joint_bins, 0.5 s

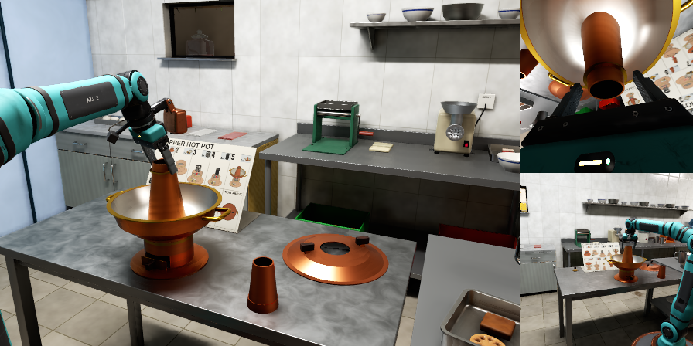R joints -37 -11 99 -13 74 37, 527 289 289, 37 1 -93, -2 100 0, 91. Camera 14 -687 591, 64 72 -29, 75 -66 0

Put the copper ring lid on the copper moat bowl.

153 133 104 142 140 85 154
